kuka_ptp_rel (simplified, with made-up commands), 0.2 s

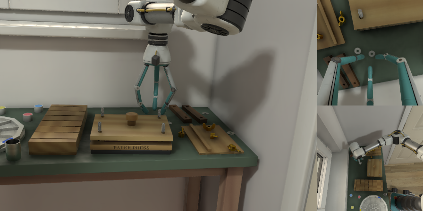R joints 57 49 -67 89 68 -85 -23, 603 -347 34, 0 0 -100, 51 86 0, 40, tips 0 -28 200, 22 13 200, -22 13 200. Torso joints 383. Base. Camera -451 -380 380, 95 2 -30, 4 -100 5

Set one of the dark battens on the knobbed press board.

PTP_REL {A1 2.65, A2 -0.80, A3 -1.11, A4 -6.45, A5 1.73, A6 0.75, A7 -24.44}
GRIP(51.2)
